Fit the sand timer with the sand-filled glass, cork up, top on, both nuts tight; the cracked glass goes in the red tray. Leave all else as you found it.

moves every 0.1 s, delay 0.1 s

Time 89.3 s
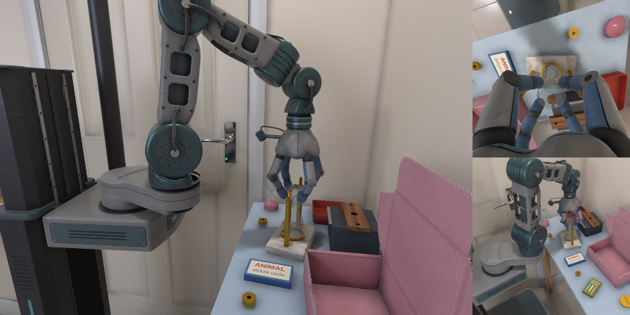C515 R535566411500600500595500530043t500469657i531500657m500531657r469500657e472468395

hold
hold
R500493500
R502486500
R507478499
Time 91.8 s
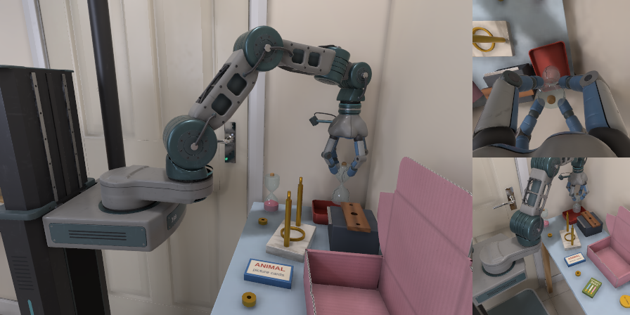C515 R577562444500600500595500530043t500469657i531500657m500531657r469500657e510483421

hold
R499504501
R499510502
R499517502i484499494m499486494r516499494
R500520501i484499494m499486494r516499494
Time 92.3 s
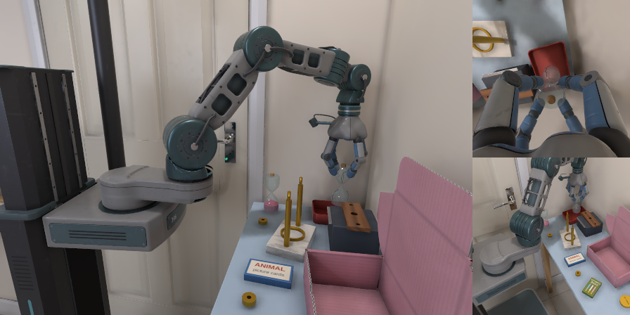C515 R577564445500600500595500530043t500469657i531500657m500531657r469500657e511484421

R499521500i485499494m499486494r516499494
R500519501i485499494m499487494r516499494
R500514501i485499494m499487494r516499494
R500509500i485499495m499486495r516498494
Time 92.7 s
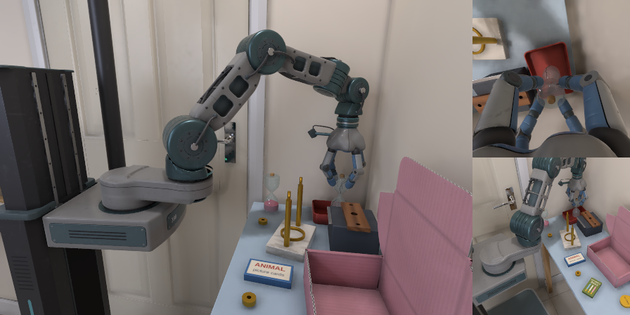C515 R577572445500600500595500530043t500469657i531500657m500531657r469500657e512485422

R499504499i485498494m499486495r516498494e501503496
Ri485498494m499486495r516498494
Ri485498494m499486495r516498494
R500500501i485498495m499486495r516498494
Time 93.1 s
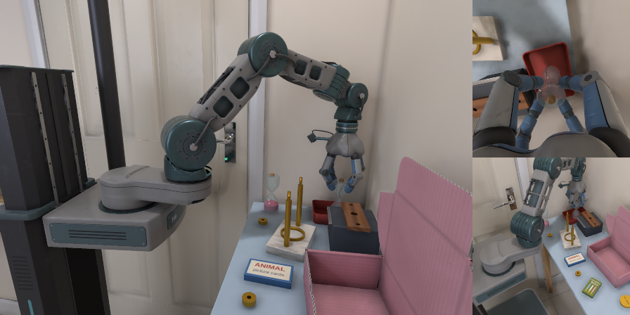C515 R577575445500600500595500530043t500469657i531500657m500531657r469500657e513486421

Ri485498495m499486495r516498494
Ri485498494m499486494r516498494
Rt500507498i488499496m499490496r512499496
Rt500502500i496500499m500496499r504500499
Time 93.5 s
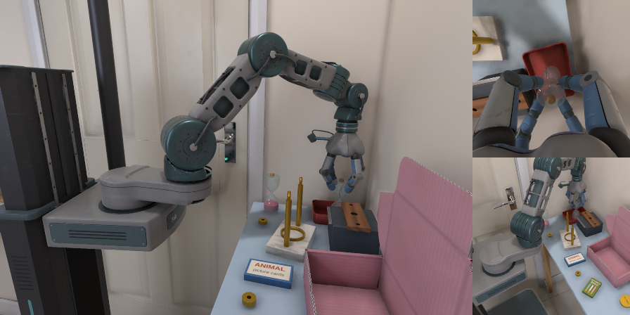C515 R577575445500600500595500530043t500469657i531500657m500531657r469500657e513486421

Rt500499500i501500500m500501500r499500500
Rt500497500i503500500m500503500r497500500
Rt500495500i505500500m500505500r495500500
Rt500490500i511500500m500510500r489500500
Rt500493500i508500500r491500500
hold
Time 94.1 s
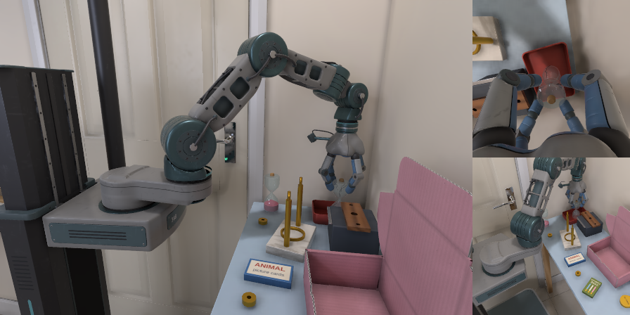C515 R577575445500600500595500530055t500462657i537500658m500537657r463500658e513486421

Rt500499500r498500500
hold
R500499500
R500494500
R500489500
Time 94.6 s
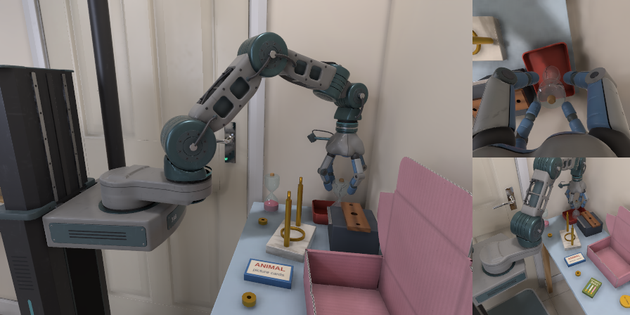C515 R577574445500600500595500530065t500458657i542500658m500543657r457500658e513486421

R499483500500498500500
R498480500500496500500
R491480501500493500500
R483483503500491500500
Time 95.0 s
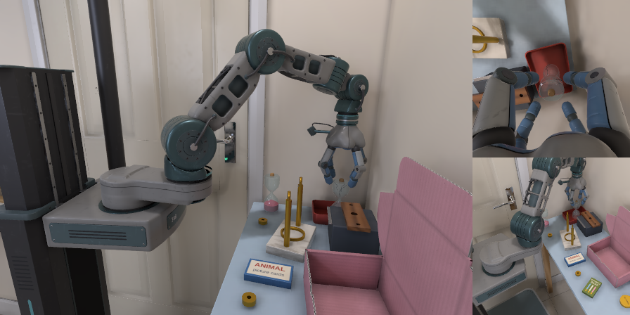C515 R577568445500600500594500533065t500458657i542500658m500543657r457500658e511484420

R472485505500491501500
R463486506500492501500
R455488509500493500500
R451490511500493500500
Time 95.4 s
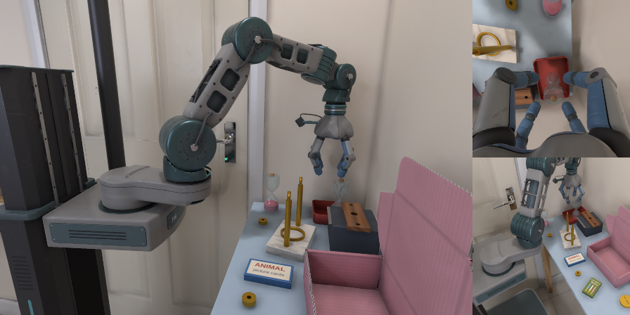C515 R564561447501600500589499546065t500458657i542500658m500543657r457500658e498476417

R450493514500492501500
R451496516500490501500
R453499519500489501500
R457502520500489501500
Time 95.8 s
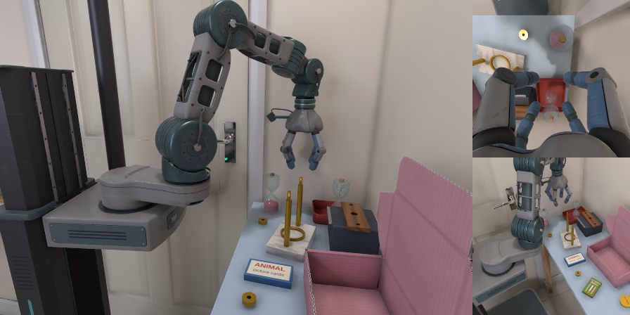C515 R545559452501600500583499555065t500458657i542500658m500543657r457500658e487471415

R464505518500491501500
R472507514500492501500
R482509509500495501500
R490511505500497501500
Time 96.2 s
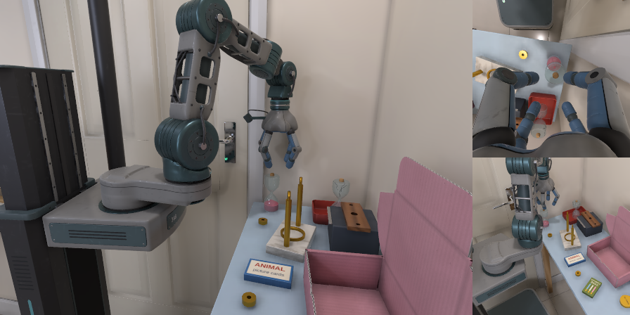C515 R529561460501600500574499567065t500458657i542500658m500543657r457500658e480469414

R496512502
R498511500
R500506500
R500502500
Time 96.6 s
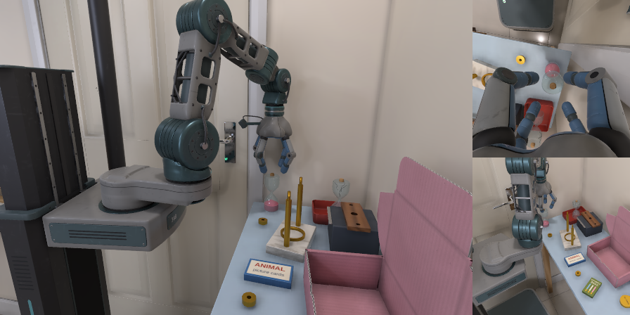C515 R527565461500600500573500568065t500458657i542500658m500543657r457500658e481469415

hold
hold
R500505501
R499511502
R499517502
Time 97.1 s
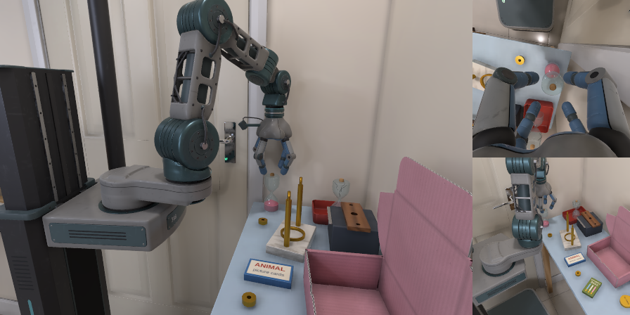C515 R527567461500600500573500568065t500458657i542500658m500543657r457500658e481470416

R499520501
R500518501
R500513500
R500507500
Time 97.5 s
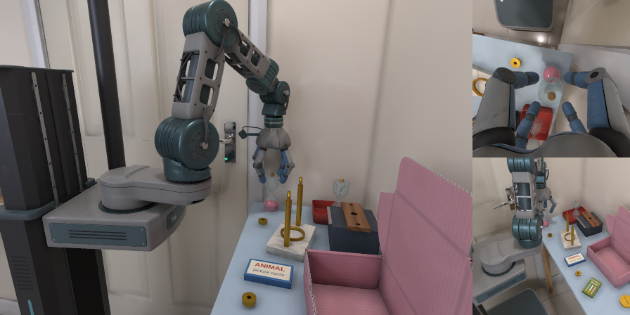C515 R527574462500600500573500568065t500458657i542500658m500543657r457500658e484470418

hold
hold
hold
Rt500504500i495500500m500496500r506500500
hold
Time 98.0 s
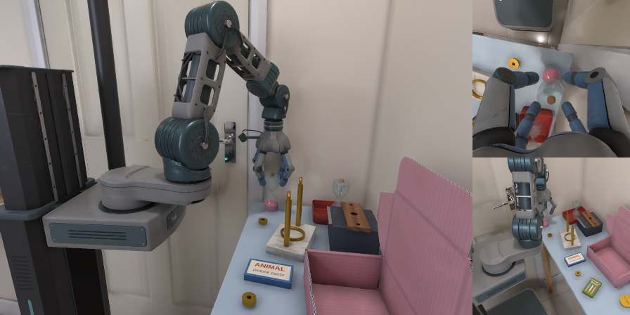C515 R527576462500600500573500568064t500459657i542500658m500542657r458500658e484471419

Rt500504500i495500500m500496500r506500500
Rt500504500i495500500m500496500r506500500
Rt500504500i495500500m500496500r506500500
Rt500504500i495500500m500496500r506500500
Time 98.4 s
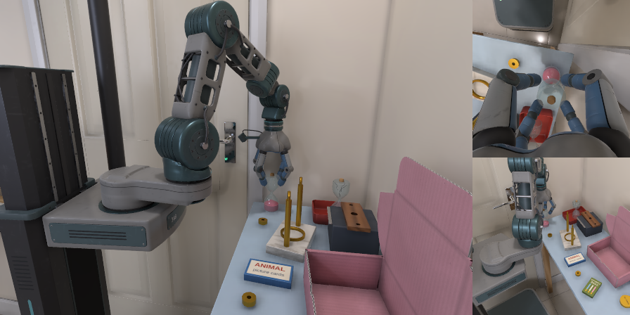C515 R527576462500600500573500568053t500464657i535500657m500537657r466500658e484471419

Rt500504500i495500500m500496500r506500500
Rt500504501i495500500m500496501r501500500
Rt500504500i500500499m500496500
Rt500501500i500500499m500499500
Rt500503498i492500497m500495498r510500497
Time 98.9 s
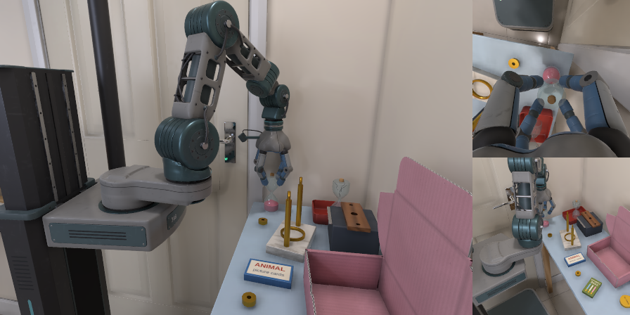C515 R527576462500600500573500568045t500469657i532500657m500533657r469500658e484471419

Rt500507497i485500496m500489496r515500495
Rt500510496i482500494m500484494r519500493
hold
R500498500
R500494500
R500491500
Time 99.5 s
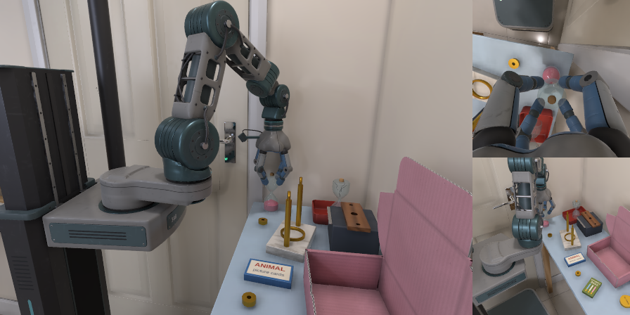C515 R527575462500600500573500568043t500470657i531500657m500532657r470500658e484471419

R500491500
R500494500
R500497500
hold
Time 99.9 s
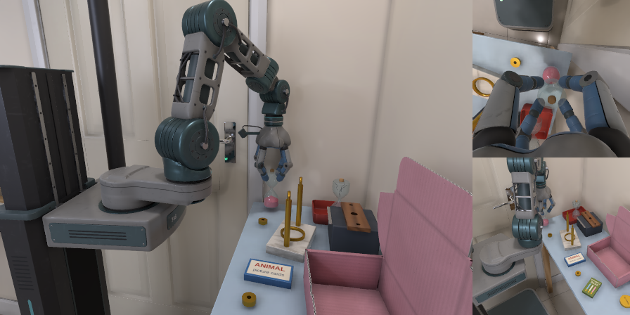C515 R527572462500600500573500568043t500470657i531500657m500532657r470500658e483470418

hold
R500494498
R499488494
R498482485500501500500
R496480476500502500500
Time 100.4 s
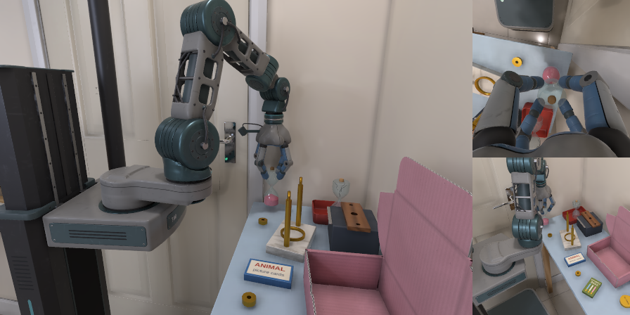C515 R527569460500600500573500568043t500470657i531500657m500532657r470500658e480469414

R495479465500503500500
R494479457500504500500
R495481451499505501500
R496482449499506501500
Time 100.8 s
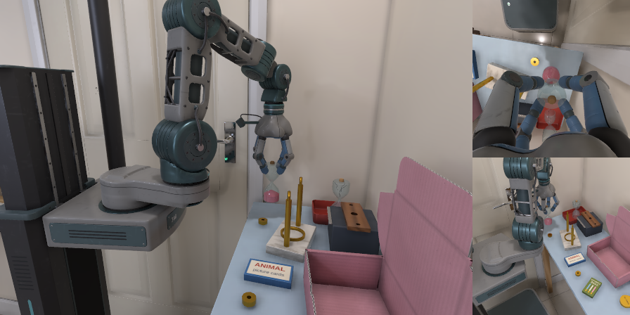C515 R525561447501600501576499565043t500470657i531500657m500532657r470500658e473468405

R501485448500508500500
R506488449500511500500
R512493456499514501500
R518498465499516501500
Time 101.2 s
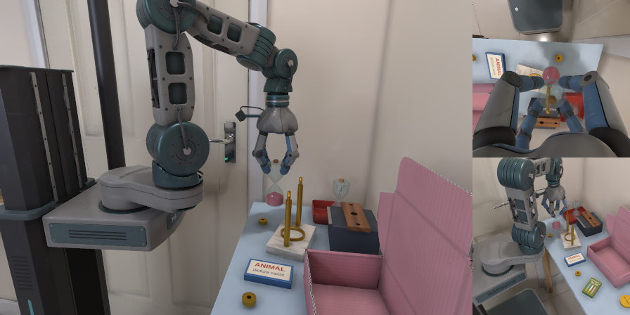C515 R525555426501600501583499556043t500470657i531500657m500532657r470500658e464467394

R520505472499516500500e512501497
R519511477499514500500
R513518484500510499500
R508521492500506499500
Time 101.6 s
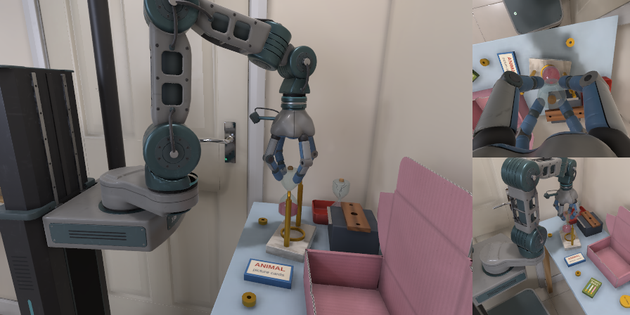C515 R533557412499600500594500534043t500470657i531500657m500532657r470500658e469468392

R503519496
R501514499
R500508500
hold
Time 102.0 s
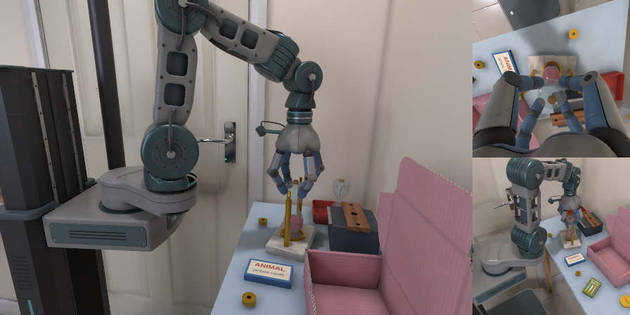C515 R535564410500600500595500531043t500470657i531500657m500532657r470500658e472468393

hold
hold
R500503501
R500507501
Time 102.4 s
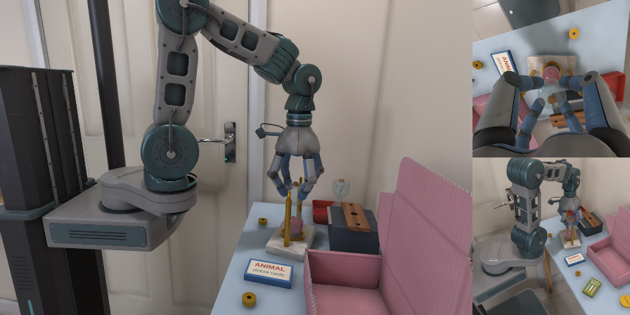C515 R534565411500600500595500531043t500470657i531500657m500532657r470500658e472468393

R500509501
R500507500
R500506500
R500506500
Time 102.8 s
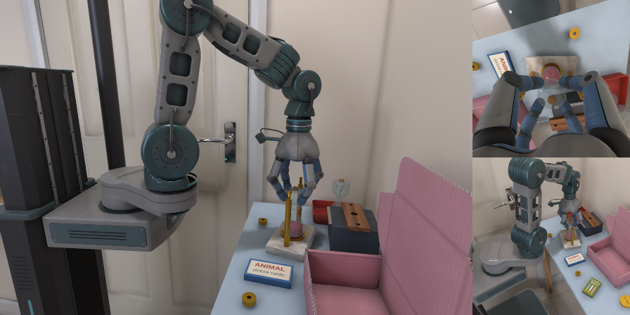C515 R535569411500600500595500531043t500470657i531500657m500532657r470500658e474469394

hold
hold
hold
R500500500500499500500t500506498i487500496m500489496r513500495
R500500500500498500500t500502500i496500499m500496499r505500499
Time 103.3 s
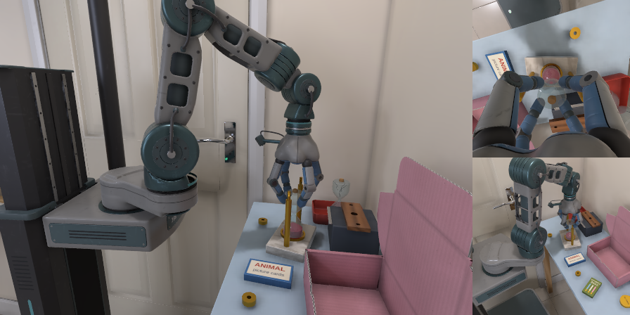C515 R535570411500600500595500532043t500470657i531500657m500532657r469500658e474469394

R500500500500497500500t500499500i501500500m500501500r499500500
R500500500500497500500t500497500i503500500m500503500r497500500
R500495500500498500500t500495500i505500500m500505500r495500500
R500488500t500482500i517500500m500517500r481500499
